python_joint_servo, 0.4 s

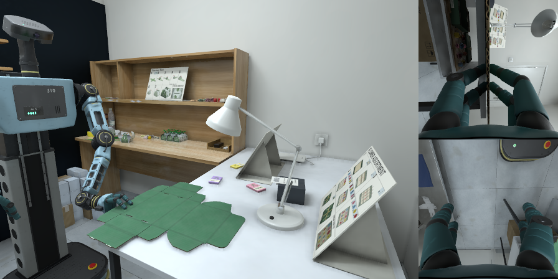R joints 34 72 -53 115 69 -81 -50, 394 -323 834, 0 0 -100, 1 100 0, 112, tips 19 -66 131, 19 66 131, -19 66 131, -19 -66 131. L joints 33 -1 -101 42 -54 -81 -46, 538 54 748, 99 16 5, -5 -1 100, 0, tips 19 6 129, 19 -6 130, -19 -6 130, -19 7 129. Torso joints 702. Base. Camera 1235 -529 1212, -47 86 -21, 88 48 1
right.servo_j([0.595, 1.260, -0.921, 2.013, 1.200, -1.417, -0.876])
right.gripper.move(0.112)
right.move_thumb(0.019, -0.066, 0.131)
right.move_index(0.019, 0.066, 0.131)
right.move_middle(-0.019, 0.066, 0.131)
right.move_ring(-0.019, -0.066, 0.131)
left.servo_j([0.582, -0.022, -1.764, 0.726, -0.950, -1.420, -0.795])
left.gripper.move(0.000)
left.move_thumb(0.019, 0.006, 0.129)
left.move_index(0.019, -0.006, 0.130)
left.move_middle(-0.019, -0.006, 0.130)
left.move_ring(-0.019, 0.007, 0.129)
torso.move(0.702)
base.move(0.000, 0.000, 0.000)

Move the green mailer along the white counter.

right.servo_j([0.595, 1.259, -0.921, 2.013, 1.200, -1.419, -0.876])
left.servo_j([0.583, -0.029, -1.764, 0.706, -0.951, -1.411, -0.785])
left.move_thumb(0.019, -0.016, 0.113)
left.move_index(0.019, 0.016, 0.118)
left.move_middle(-0.019, 0.018, 0.117)
left.move_ring(-0.019, -0.027, 0.100)
